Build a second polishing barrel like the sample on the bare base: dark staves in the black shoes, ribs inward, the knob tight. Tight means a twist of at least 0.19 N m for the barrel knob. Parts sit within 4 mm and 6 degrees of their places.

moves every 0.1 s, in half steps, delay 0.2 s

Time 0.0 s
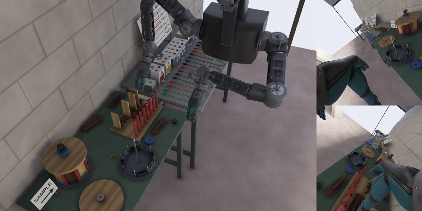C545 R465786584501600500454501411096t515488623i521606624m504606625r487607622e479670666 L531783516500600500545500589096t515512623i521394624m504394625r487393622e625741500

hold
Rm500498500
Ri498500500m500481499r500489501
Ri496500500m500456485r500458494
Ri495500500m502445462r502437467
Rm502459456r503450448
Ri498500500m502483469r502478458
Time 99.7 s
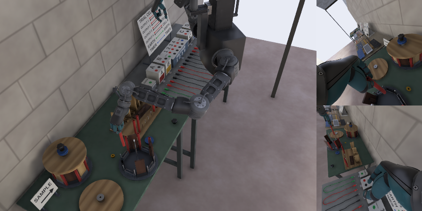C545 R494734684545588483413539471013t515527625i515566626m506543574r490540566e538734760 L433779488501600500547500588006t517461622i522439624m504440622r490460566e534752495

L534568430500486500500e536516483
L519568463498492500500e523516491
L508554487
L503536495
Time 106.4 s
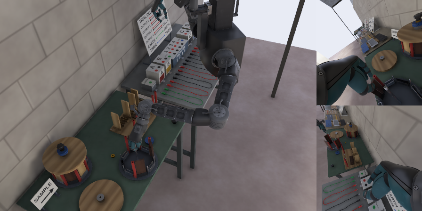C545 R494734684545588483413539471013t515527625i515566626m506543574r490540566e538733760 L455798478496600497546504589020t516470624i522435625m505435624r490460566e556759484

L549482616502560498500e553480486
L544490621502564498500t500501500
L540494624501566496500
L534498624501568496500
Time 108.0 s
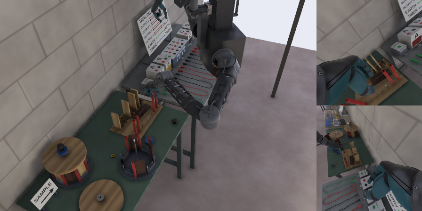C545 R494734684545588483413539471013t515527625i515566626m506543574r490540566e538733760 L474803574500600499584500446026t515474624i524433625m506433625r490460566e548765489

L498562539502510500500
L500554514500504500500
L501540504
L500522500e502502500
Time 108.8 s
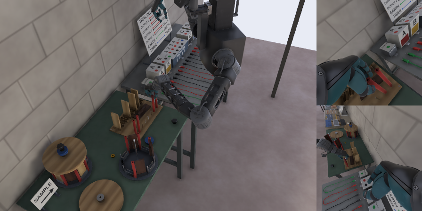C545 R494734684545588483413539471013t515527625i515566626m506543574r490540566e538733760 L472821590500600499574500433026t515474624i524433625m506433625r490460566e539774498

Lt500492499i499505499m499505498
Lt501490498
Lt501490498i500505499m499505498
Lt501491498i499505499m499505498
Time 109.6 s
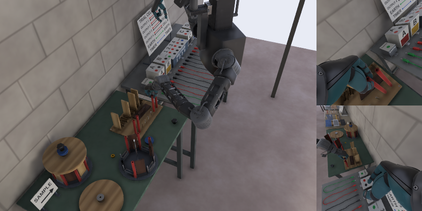C545 R494734684545588483413539471013t515527625i515566626m506543574r490540566e538733760 L472821590500600499574500433007t516462623i522440624m504440623r490460566e539774498

Li500505498m501504498
Lt500492497
hold
L500494500
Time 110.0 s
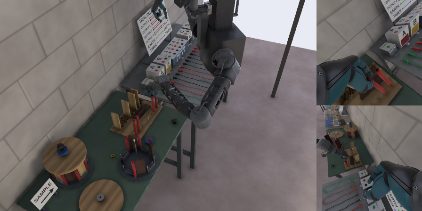C545 R494734684545588483413539471013t515527625i515566626m506543574r490540566e538733760 L472821590500600499574500433006t517461622i522440624m503440622r490460566e539774498

L500472500
L500446498
L499422492500498500500
L499412478500494500500
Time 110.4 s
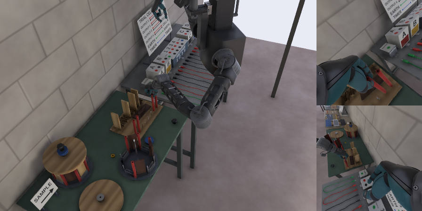C545 R494734684545588483413539471013t515527625i515566626m506543574r490540566e538733760 L472817590500600499574500433006t517461622i522440624m504440622r490460566e539773498

L500414447500488500500
L502422415500480500500
L503428393500472498500
L501432385500466498500e568450454
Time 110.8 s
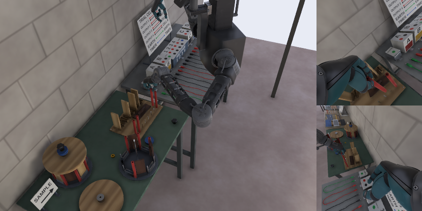C545 R494734684545588483413539471013t515527625i515566626m506543574r490540566e538733760 L472800583500600499578500438006t517461622i522440624m504440622r490460566e540767495

L501434383500462500500e575450457
L501436381500458500500
L503436382500454500500
L501434383500452500500
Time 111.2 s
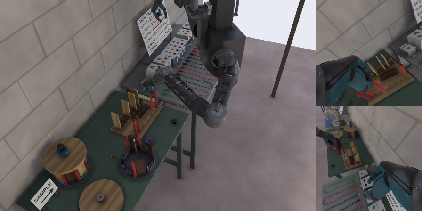C545 R494734684545588483413539471013t515527625i515566626m506543574r490540566e538733760 L472788562500600500589500455006t517461622i522440624m504440622r490460566e553757485

L501434383500452498500
L501434381498452498500
L501436383498452500500
L501436383500452500500
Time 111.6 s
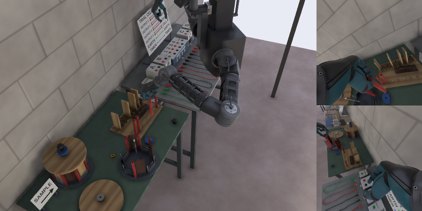C545 R494734684545588483413539471013t515527625i515566626m506543574r490540566e538733760 L473773535500600500600500491006t517461622i522440624m504440622r490460566e566750481

L501436383500452500500
L501436383498456500500
L502446389498460500500
L501464399500466498500e510488497
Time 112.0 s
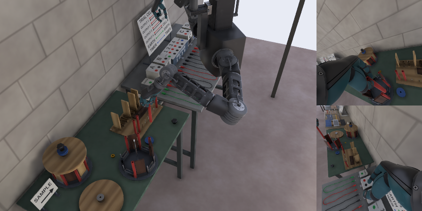C545 R494734684545588483413539471013t515527625i515566626m506543574r490540566e538733760 L473760511500600500597500525006t517461622i522440624m504440622r490460566e573745479

L502510415500472498500e520496497
L500556431498480500500e532502497
L501600449498484500500
L501620467498488500500
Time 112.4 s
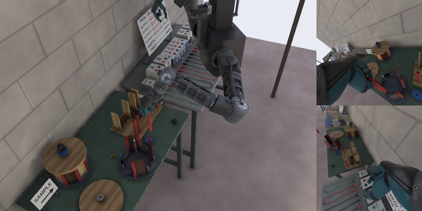C545 R494734684545588483413539471013t515527625i515566626m506543574r490540566e538733761 L474757491501600500589499546006t517461622i522440624m504440622r490460566e575743479

L501632482500492500500
L501626490500494500500
L499608494500494500500
L500588498
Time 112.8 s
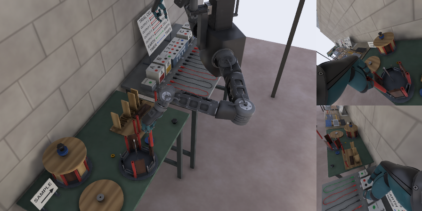C545 R494734684545588483413539471013t515527625i515566626m506543574r490540566e538734760 L474781485501600500585499553006t517461622i522440624m504440622r490460566e582746479

L500558500
L502534500
L500514500
hold
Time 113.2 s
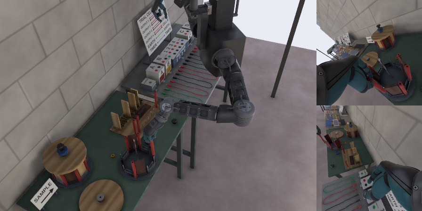C545 R494734684545588483413539471013t515527625i515566626m506543574r490540566e538734760 L474797484501600500584500554006t517461622i522440624m504440622r490460566e584748479

hold
hold
L500502502
L501504504
L501506506
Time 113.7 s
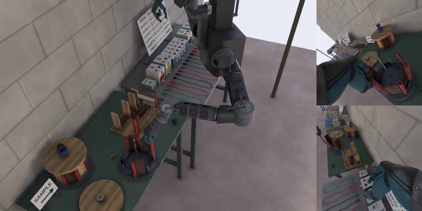C545 R494734684545588483413539471013t515527625i515566626m506543574r490540566e538734760 L474798484501600499584500554006t517461622i522440624m504440622r490460566e584749479

L501506504
L500508502
L500510502
L500512502
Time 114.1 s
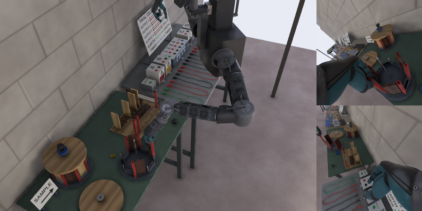C545 R494734684545588483413539471013t515527625i515566626m506543574r490540566e538734760 L474799485501600499584500554006t517461622i522440624m504440622r490460566e584749479

L500512500
L500514500
L500514500
L500510500
